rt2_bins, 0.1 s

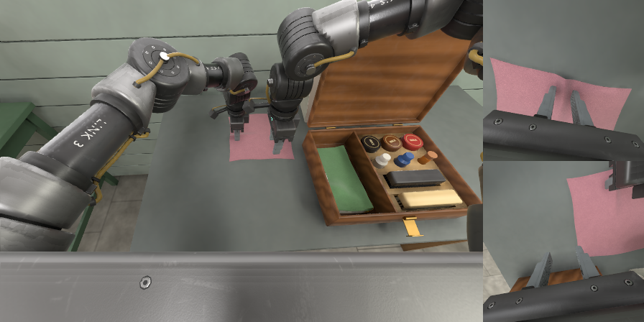R 464 -101 147, 0 0 -100, 100 9 0, 44. L 616 19 13, 0 1 -100, 100 6 0, 28. Base. Head 0 57. Camera 119 0 584, 54 0 -84, 0 -100 0

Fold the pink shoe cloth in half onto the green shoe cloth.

0 128 128 128 128 128 128 153 128 128 128 128 128 128 192 128 128 128 128 128
